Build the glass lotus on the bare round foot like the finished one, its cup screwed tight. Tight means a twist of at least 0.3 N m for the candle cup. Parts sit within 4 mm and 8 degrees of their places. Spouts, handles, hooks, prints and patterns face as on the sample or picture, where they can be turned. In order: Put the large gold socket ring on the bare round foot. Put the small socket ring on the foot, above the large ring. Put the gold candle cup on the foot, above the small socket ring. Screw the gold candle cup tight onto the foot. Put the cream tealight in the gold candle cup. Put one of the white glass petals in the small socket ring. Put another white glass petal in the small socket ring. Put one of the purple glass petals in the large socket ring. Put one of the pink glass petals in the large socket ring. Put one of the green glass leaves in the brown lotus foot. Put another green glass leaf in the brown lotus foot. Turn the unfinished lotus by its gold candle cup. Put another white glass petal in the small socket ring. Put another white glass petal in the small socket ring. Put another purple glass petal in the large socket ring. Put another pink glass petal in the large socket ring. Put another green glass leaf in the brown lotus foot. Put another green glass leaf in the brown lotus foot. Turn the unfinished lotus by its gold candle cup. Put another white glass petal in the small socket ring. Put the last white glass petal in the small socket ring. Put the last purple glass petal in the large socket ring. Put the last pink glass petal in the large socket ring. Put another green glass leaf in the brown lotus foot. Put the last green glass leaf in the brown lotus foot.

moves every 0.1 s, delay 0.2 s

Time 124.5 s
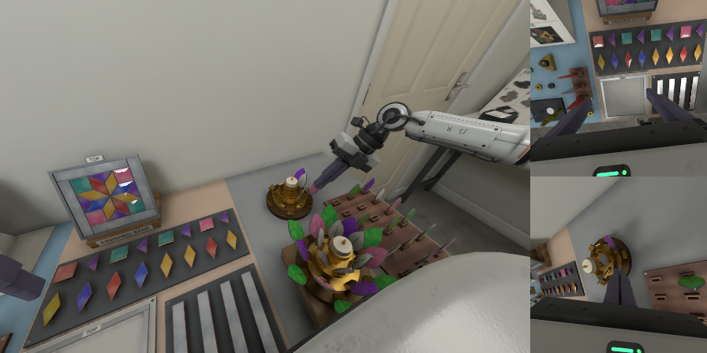C541 R541600353450587504586550495002e621537292 L407567261500600500589500545128e372518198

R497504500
R498504500
R498504500
R498504500
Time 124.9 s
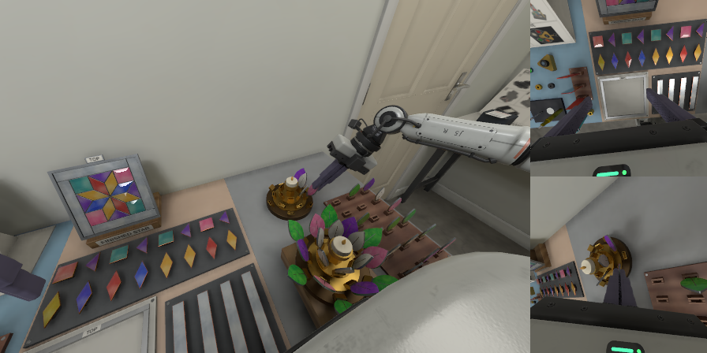C541 R540602353450587504586550495002e621537292 L407567261500600500589500545128e372518198

R498504500
hold
R500500500
hold
hold
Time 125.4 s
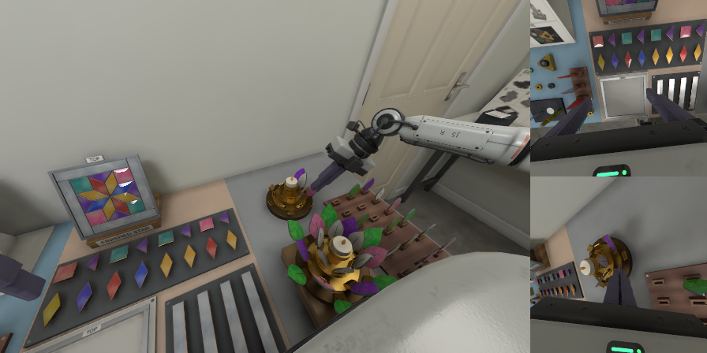C541 R539603353450587504586550495002e620537293 L407567261500600500589500545128e372518198

hold
hold
hold
R500500500500500500515
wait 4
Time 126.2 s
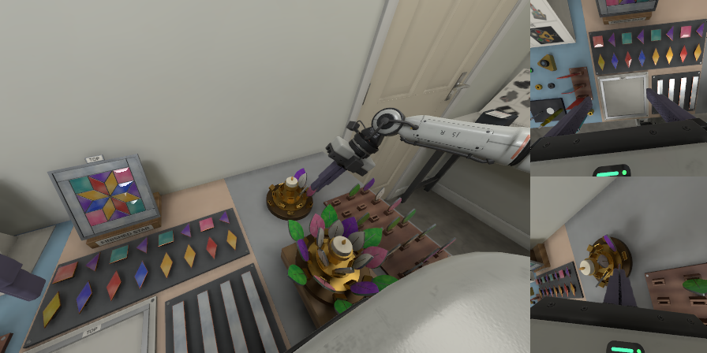C541 R539603353450587504586550495017e620537293 L407567261500600500589500545128e372518198

R502496499
R506489499
R510483499
R513479497500499499503
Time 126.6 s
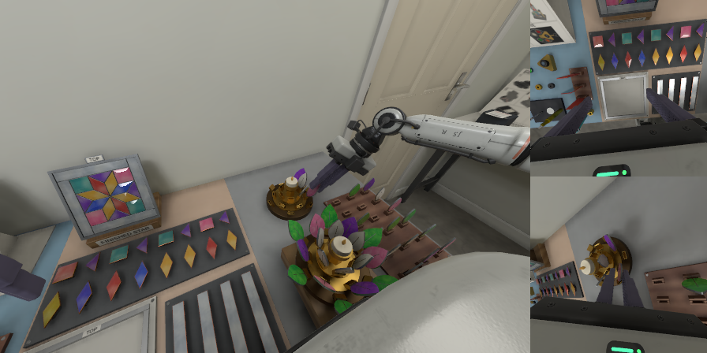C541 R541600353450587504586550495017e621537292 L407567261500600500589500545128e372518198

R517480490500494498500
R521484481500487497500
R525489472502478495500
R527493467504469492500
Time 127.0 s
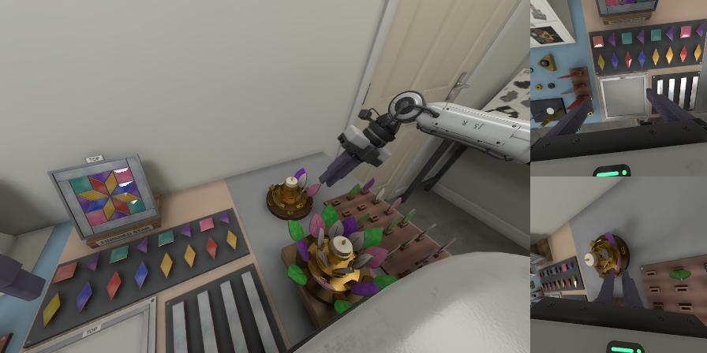C541 R548592348452588500588548503017e624538287 L407567261500600500589500545128e372518198

R528496464505464491500
R528498462506461492500
R528499461508460493500
R528500462509459494500e507512480
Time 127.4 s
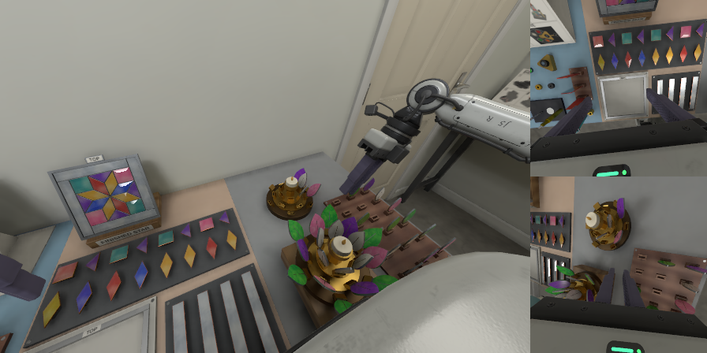C541 R561590331469594486575534556020e626540282 L407567261500600500589500545128e372518198

R528501462509459495500e509516474
R528502462510459497500
R527503462510458499500e509510460
R526503462510458501500e508502451
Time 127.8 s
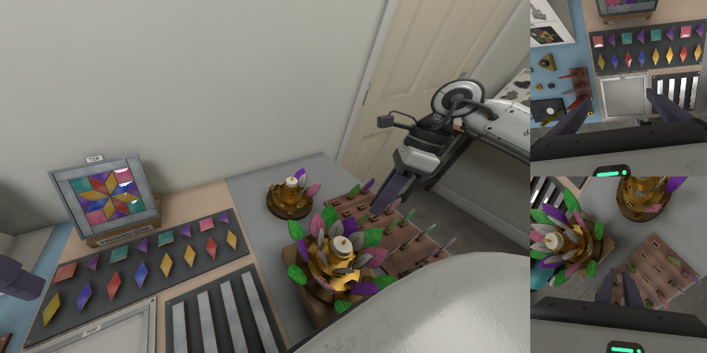C541 R572590317482597486536520591020e630546270 L407567261500600500589500545128e372518198

R525505462510460503500e506494439
R523507463509462504500e502488433
R518510468507469503500e497485440
R513514475504480502500e493490456
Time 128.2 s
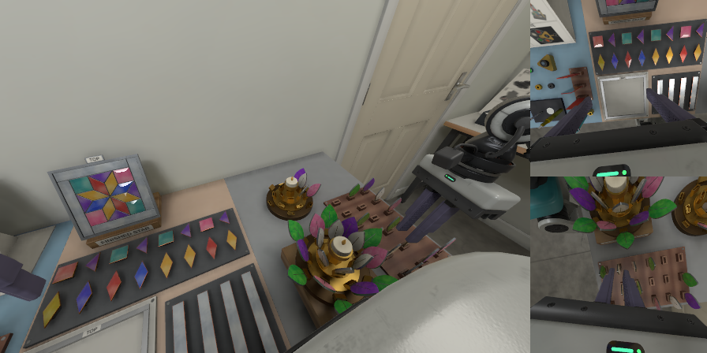C541 R582592300485599492478505597020e632545245 L407567261500600500589500545128e372518198

R507518484501490501500
R501523492
R497523497
R497518499
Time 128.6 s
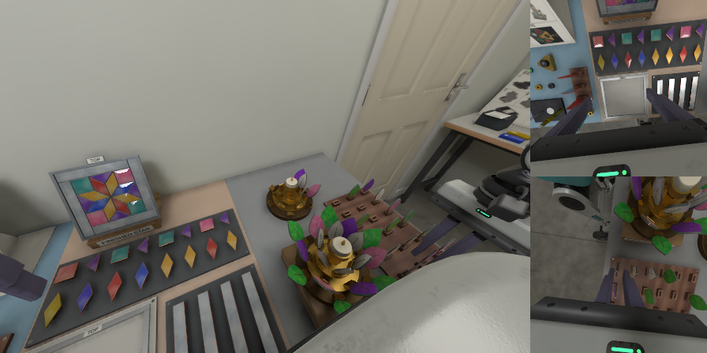C541 R586601292485599493459500591020e630543231 L407567261500600500589500545128e372518198

R498511499
R499505500
R500501500
hold
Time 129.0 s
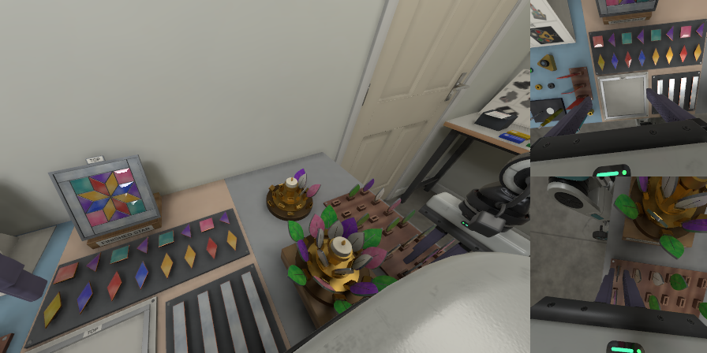C541 R585606292485599493460501591020e630543230 L407567261500600500589500545128e372518198

R500500500500500500480
R500500500
hold
hold
hold
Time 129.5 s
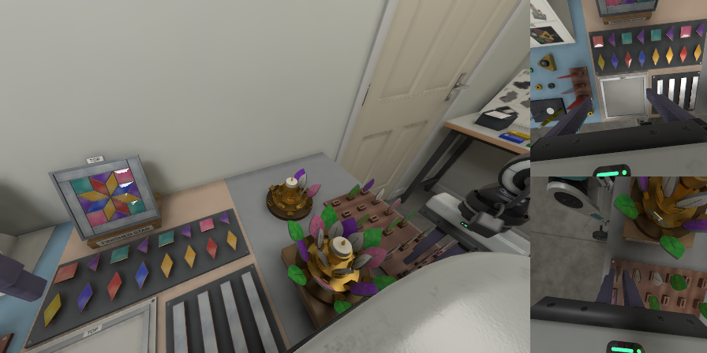C541 R585606292485599493460501591002e630543230 L407567261500600500589500545128e372518198

R500494500
R500486500e501503499
R499476504499502500500e503501508
R497467510497505499500e507493522
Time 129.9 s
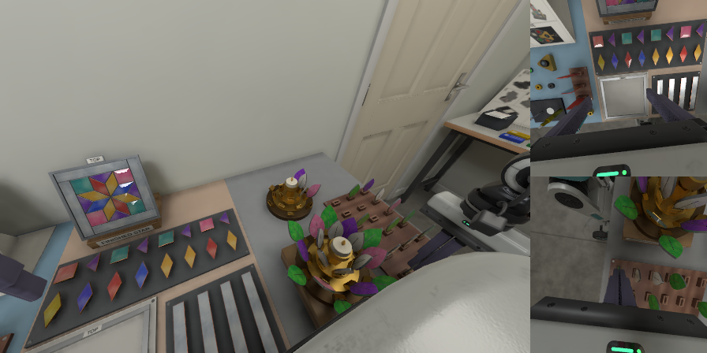C541 R585603292485599493460500591002e630542230 L407567261500600500589500545128e372518198

R495461518494512498500e508475539 Le500500500
R493460526490519497500e506466552
R489465533488523497500e502474562
R486474536488524498500e497490563
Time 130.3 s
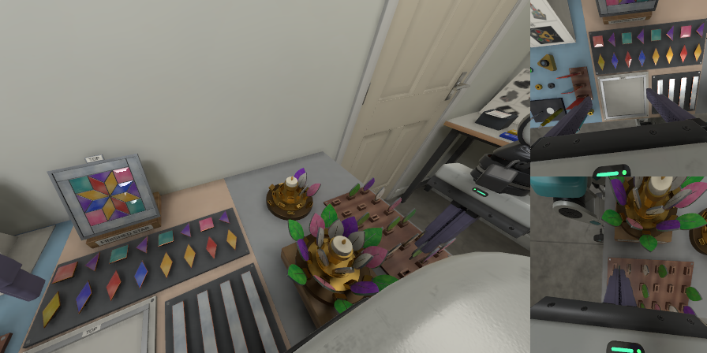C541 R583587299486598487476509597002e632534246 L407567261500600500589500545128e372518198

R484483541488525499500e492500562
R482492546487527500500e488506559
R479501549486528502500
R478508550487528503500
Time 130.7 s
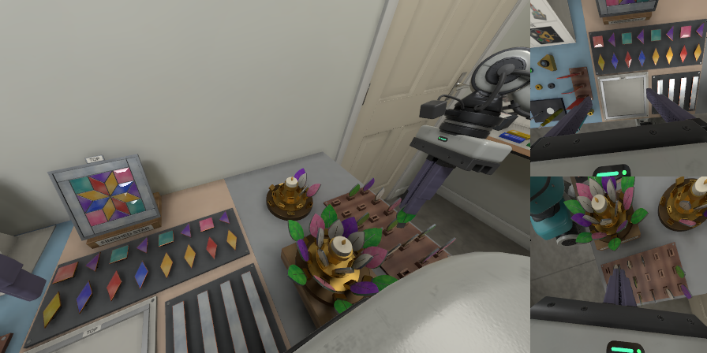C541 R577578317480595474513529595002e629532273 L407567261500600500589500545128e372518198

R477513550488528505500
R477516549488528506500
R477518550489528507500
R476520550490528508500
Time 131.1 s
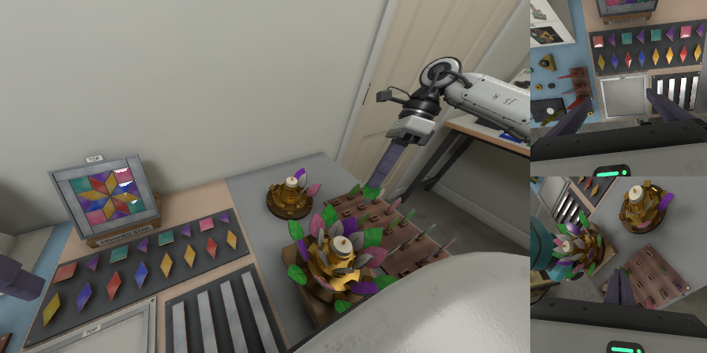C541 R565584341458585467549552570002e621537292 L407567261500600500589500545128e372518198

R475521550492528510500
R475522549493528510500
R476523542495523508500
R477523532498515506500
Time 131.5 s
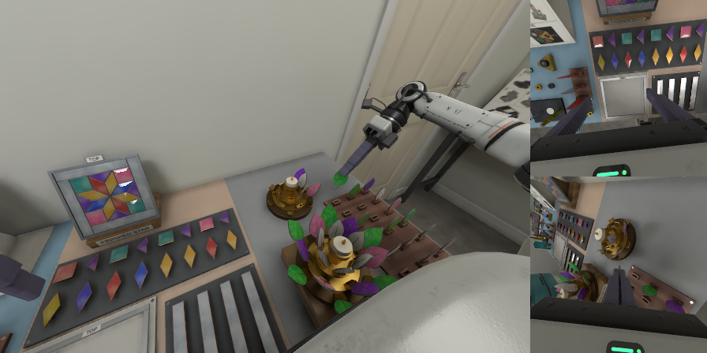C541 R556591359438574476562566542002e613543302 L407567261500600500589500545128e372518198

R481520519500508503500
R486516507
R492510500
hold
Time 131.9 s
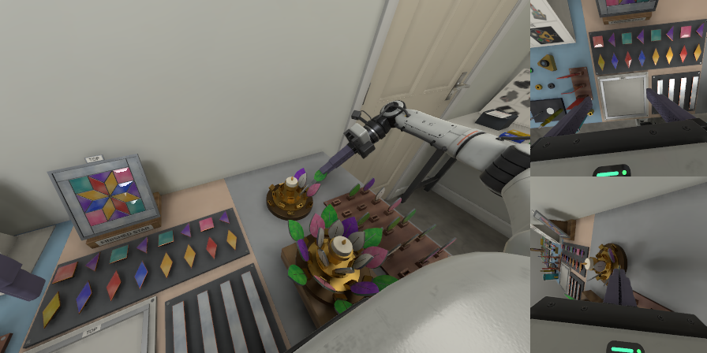C541 R547600368431570483563571531002e609547306 L407567261500600500589500545128e372518198

R500501500
hold
hold
R500501499500500501500
R499502499
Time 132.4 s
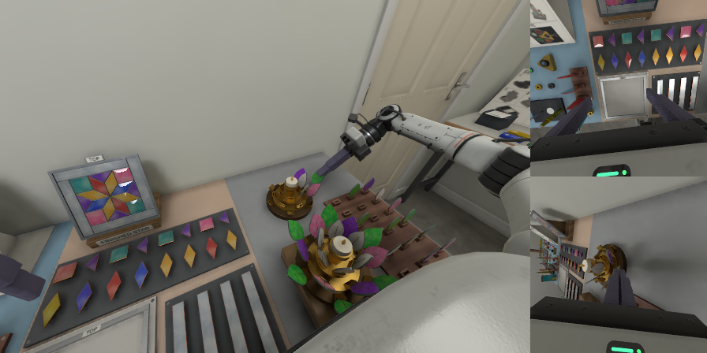C541 R546601368431570484564570532002e609548306 L407567261500600500589500545128e372518198

R498502499
R497503499e500498500
R497504498e501497499
R498503498
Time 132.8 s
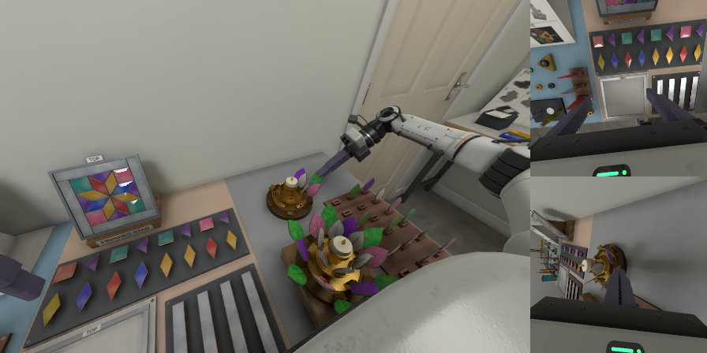C541 R546602368430570484563571532002e609547306 L407567261500600500589500545128e372518198

R498503499
R497503498
R496504498
R497503499
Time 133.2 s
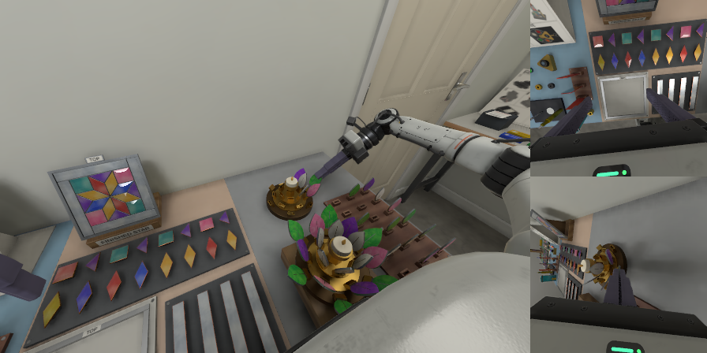C541 R545603367430570484563571532002e609547306 L407567261500600500589500545128e372518198

R497503499
R497504498
R498503498
hold
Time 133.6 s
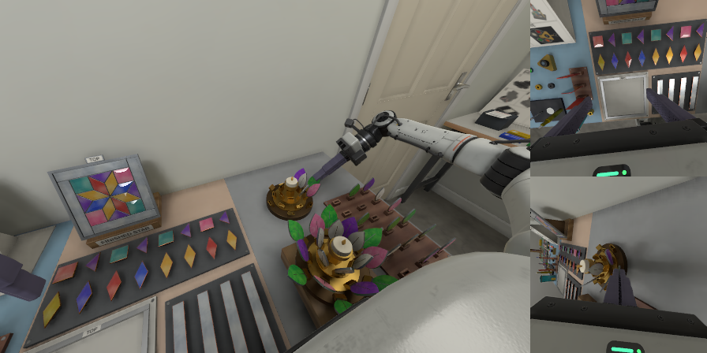C541 R543605366430570484563571532002e609548305 L407567261500600500589500545128e372518198

hold
R500500500500500500500
hold
hold
hold
R500500500500500500515
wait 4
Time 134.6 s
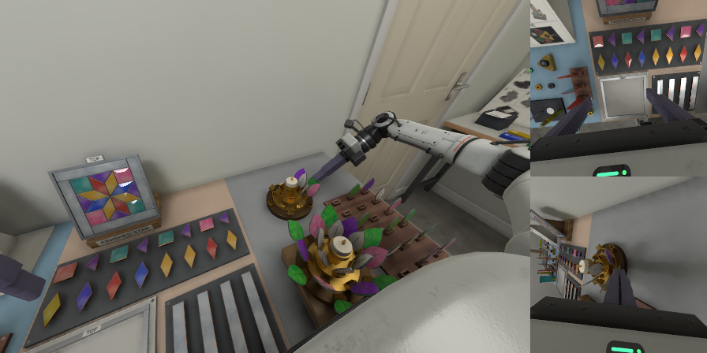C541 R543605366430570484563571532002e610548305 L407567261500600500589500545128e372518198

hold
hold
R504496501
R509491501
R515486502500497499500
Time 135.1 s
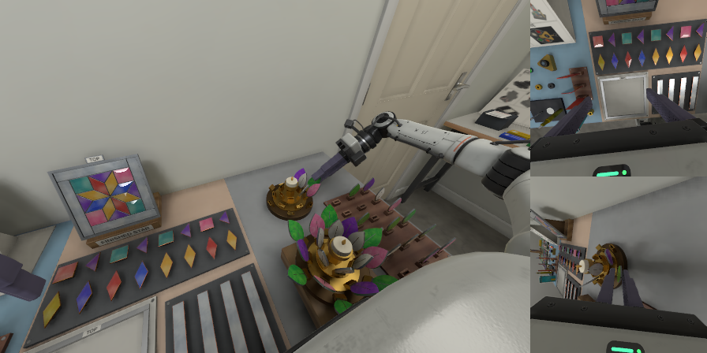C541 R543605366430569484563571532017e610547305 L407567261500600500589500545128e372518198

R520483502501494497503
R520485499502487493500
R518490495504479490500
R517494493506473488500
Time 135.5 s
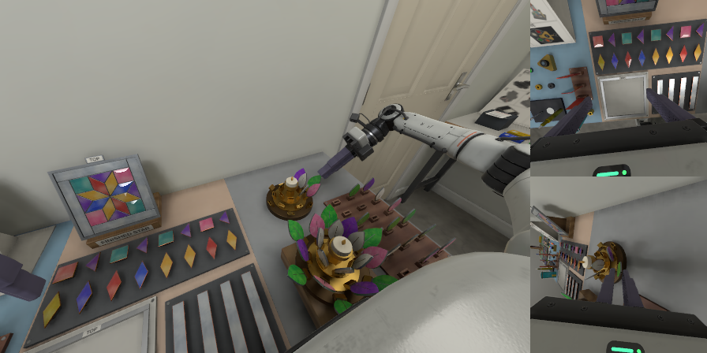C541 R551599367433572480563568537017e608546307 L407567261500600500589500545128e372518198

R518496491507470487500
R519496490509469487500
R519496491511469488500
R519496492512469490500
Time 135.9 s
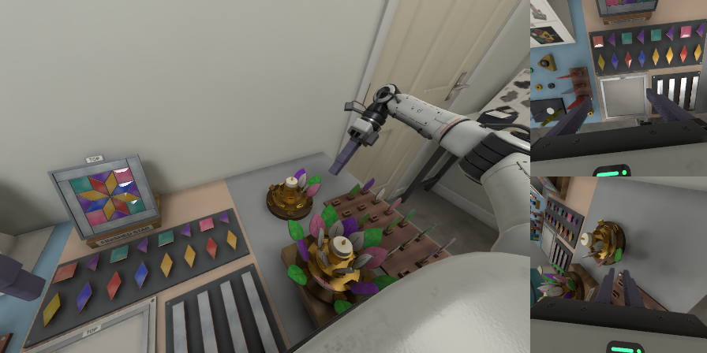C541 R558596364458584466553553566020e601543313 L407567261500600500589500545128e372518198

R519496492513469491500
R518497492514468493500
R518498492515468495500
R517499493515468497500
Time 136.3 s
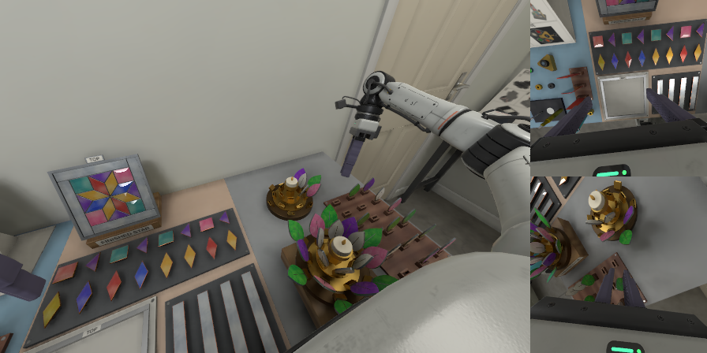C541 R567594360488595471521531593020e605541310 L407567261500600500589500545128e372518198

R515501494515469499500
R511506495513473500500
R508511495511478501500
R505518497506487501500
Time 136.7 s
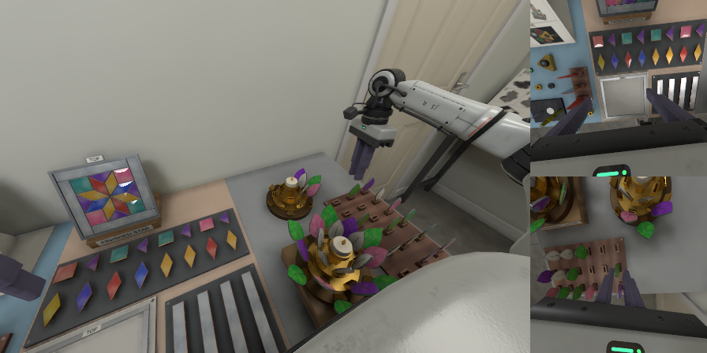C541 R573594357501600492476508597020e615539300 L407567261500600500589500545128e372518198

R502524499502495501500
R500523500
R500517500
R500509500
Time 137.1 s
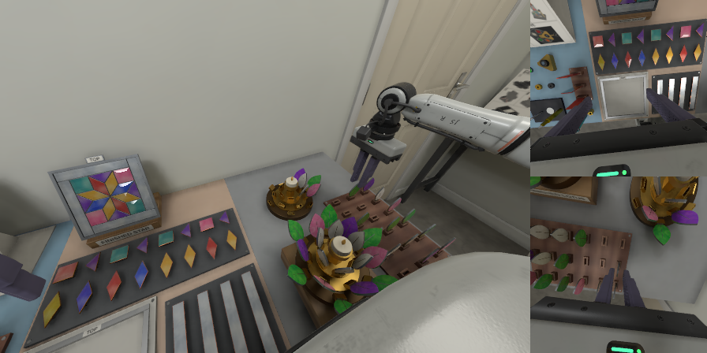C541 R575603356501600500459500591020e619539295 L407567261500600500589500545128e372518198

hold
R500500500
hold
R500500500500500500480
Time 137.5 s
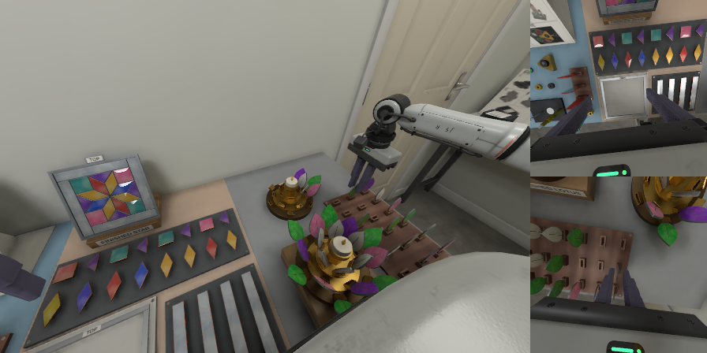C541 R575606356501600500460500592020e619539295 L407567261500600500589500545128e372518198

hold
hold
hold
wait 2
R500499500
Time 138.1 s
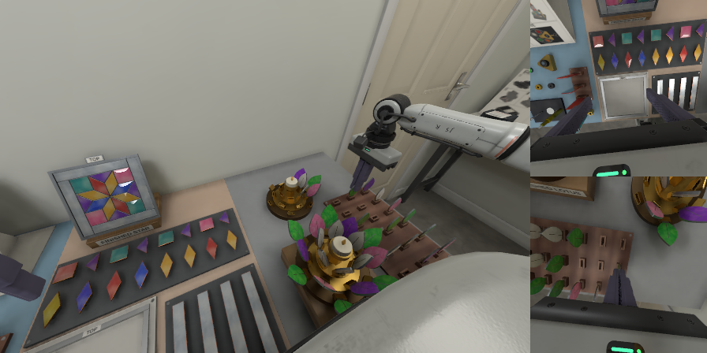C541 R575606356501600500460501592002e619539295 L407567261500600500589500545128e372518198

R500492500
R500485500500501500500
R498482496498507499500
R496483493495516499500
R493486490492525498500
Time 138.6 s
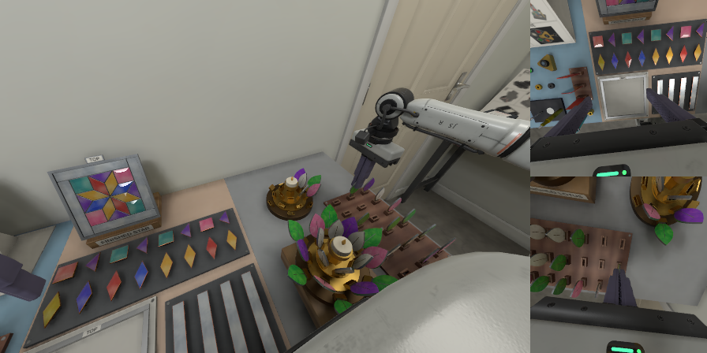C541 R575601356501600499464502593002e618539296 L407567261500600500589500545128e372518198

R491491486490532498500
R489494484489537500500
R487495483488539501500e499497504
R486497483488539503500
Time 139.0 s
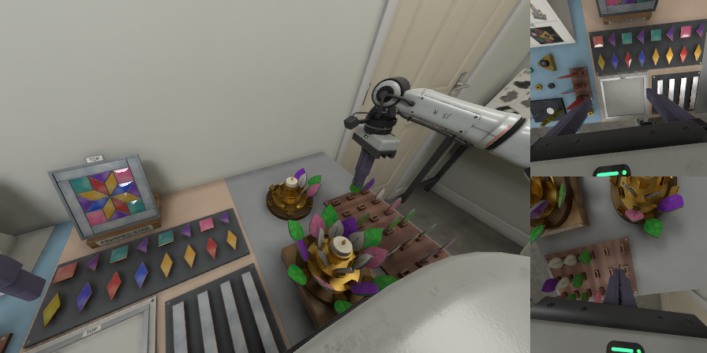C541 R571596350499599485509515598002e616539300 L407567261500600500589500545128e372518198

R485498484489539505500
R485500485490539506500
R484500487491538507500
R484500488492538509500
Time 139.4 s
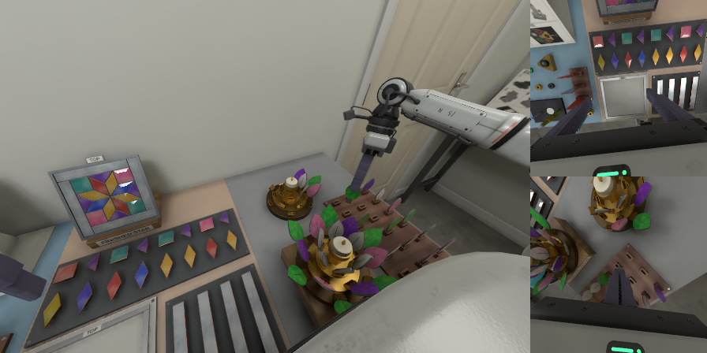C541 R565596343480595474559533574002e618539297 L407567261500600500589500545128e372518198

R484500489494538510500
R485500490496537510500
R485500492497536511500e519492459
R485501494498535512500e516491456
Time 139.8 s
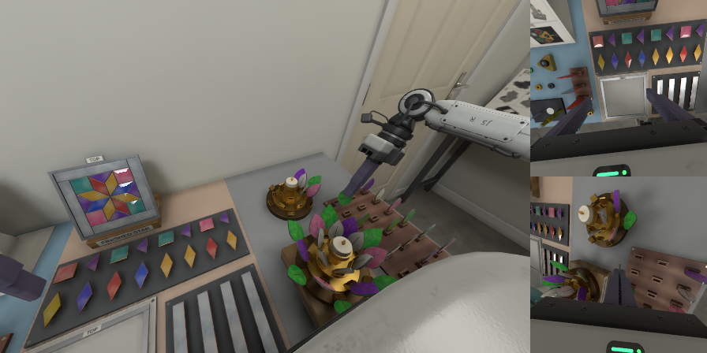C541 R558596338455588485583548528002e625535283 L407567261500600500589500545128e372518198

R486501496499535511500
R487503497501534510500
R487504499503533510500
R488506501503529509500
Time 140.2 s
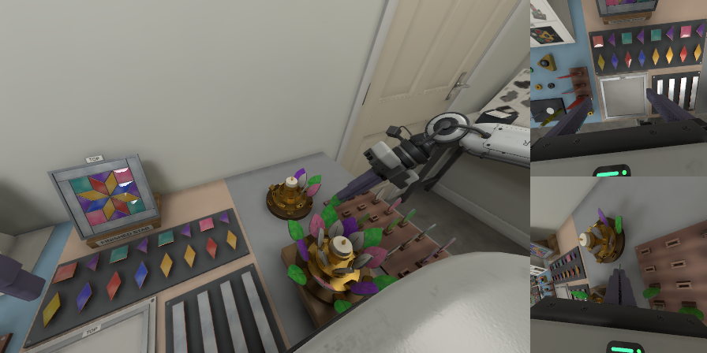C541 R552596336440579512577561484002e631530265 L407567261500600500589500545128e372518198

R488507503503524507500e501489484
R488508505502515504500e499493501
R489508505501507502500
R493506504
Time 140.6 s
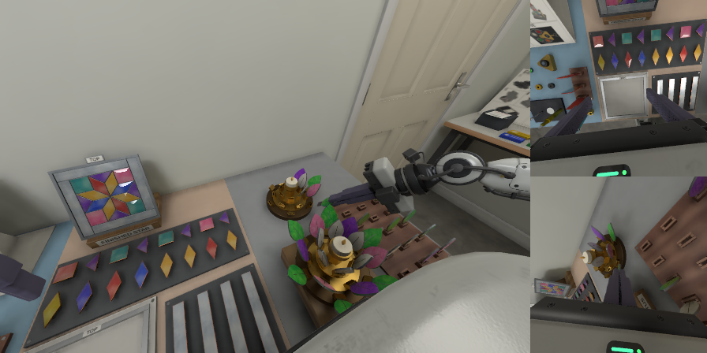C541 R546600337441572537561570462002e631525258 L407567261500600500589500545128e372518198

hold
hold
hold
hold
hold
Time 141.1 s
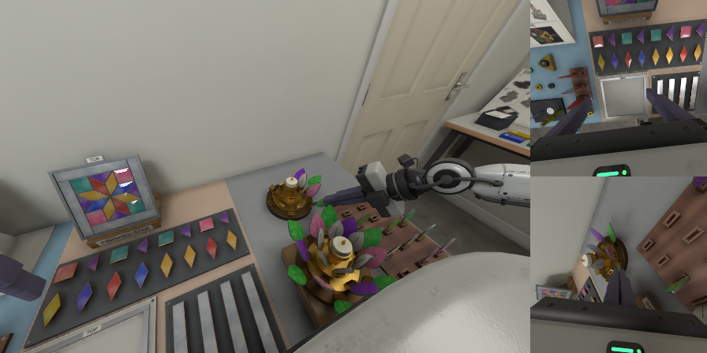C541 R545601338441571538560570461002e631525260 L407567261500600500589500545128e372518198

R501500500
R501501500
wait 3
R500500501
R499501502501500501500
R498502502
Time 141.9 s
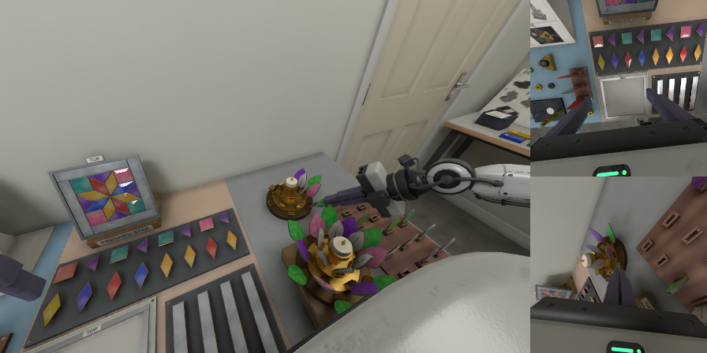C541 R545602338441571538560570461002e631525260 L407567261500600500589500545128e372518198

R497502502
R497503502500501500500
R497503502
R497503501
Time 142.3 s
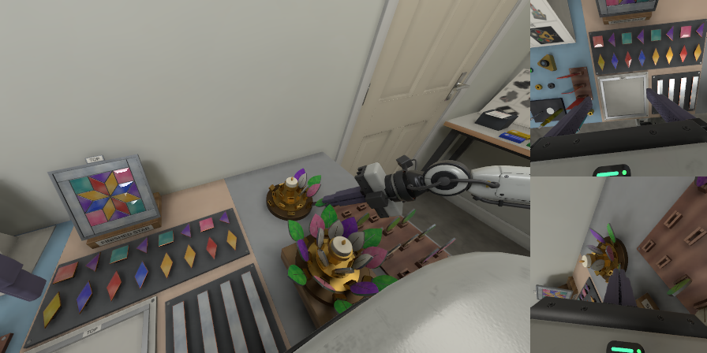C541 R544602339440571538559571461002e631525262 L407567261500600500589500545128e372518198

R497504502
R497504502
R498503502
R498503502
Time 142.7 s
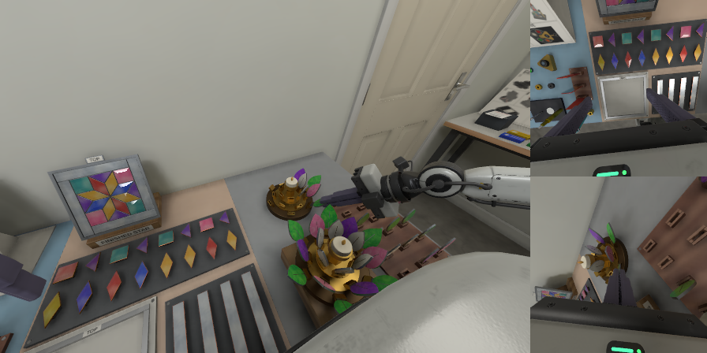C541 R543604340441571539559571461002e631526264 L407567261500600500589500545128e372518198

R497503502
R498503502
R500500500
hold
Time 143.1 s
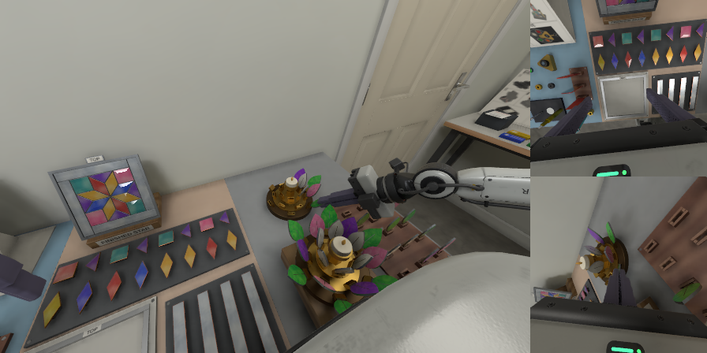C541 R542605340441570539559571461002e630526266 L407567261500600500589500545128e372518198

hold
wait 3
R500500500500500500515
hold
hold
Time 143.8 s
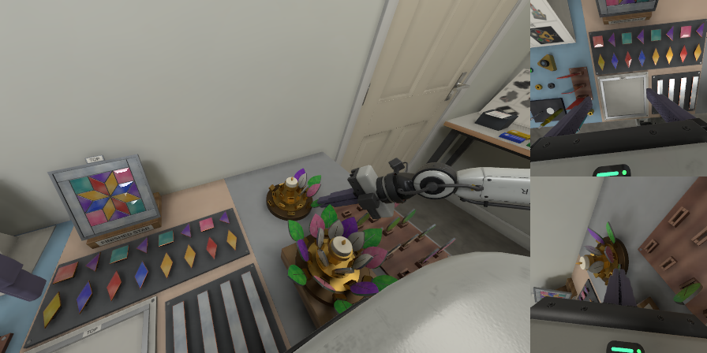C541 R542605340441570539559571461002e630526266 L407567261500600500589500545128e372518198

hold
hold
R503496498
R508491495
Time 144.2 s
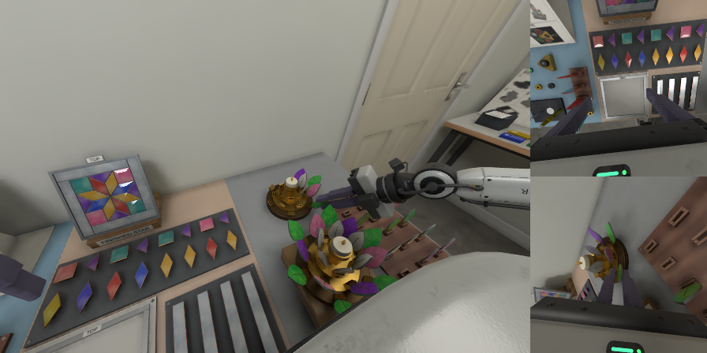C541 R542605340441570539559571461017e630526266 L407567261500600500589500545128e372518198

R512485493
R514481492500499499534
R507481494498495497500
R496482499496491495500
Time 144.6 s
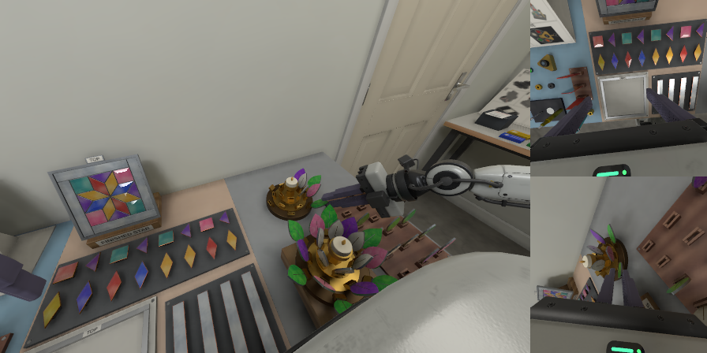C541 R546599337441571539559571461017e631524258 L407567261500600500589500545128e372518198

R487485505495485490500
R482487509494479485500
R478489511494475482500
R476489513495473480500
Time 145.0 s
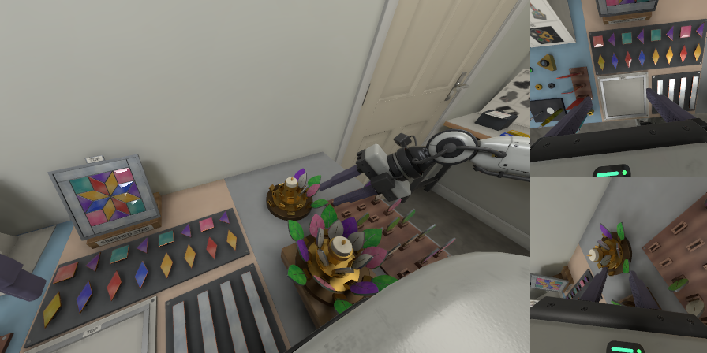C541 R541592339448583517580555475051e630528270 L407567261500600500589500545128e372518198

R475490515497472479500
R475491517499471478500e443524576
R476493518502472477500e436513565
R476493518505473478500e437503551
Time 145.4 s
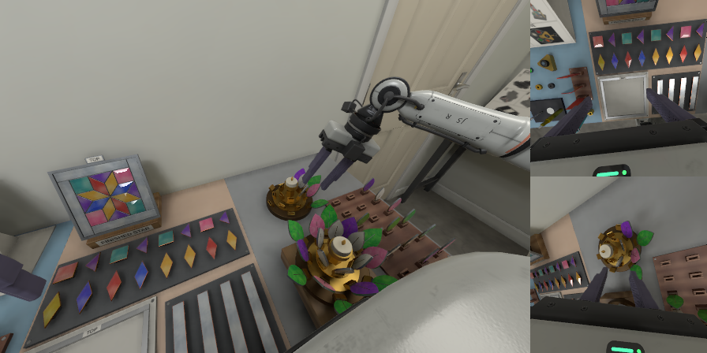C541 R531588345469595498595531506051e611542304 L407567261500600500589500545128e372518198

R478499517505477482500
R482504515505482487500
R488510511504488492500e476494512
R494514506e492495504
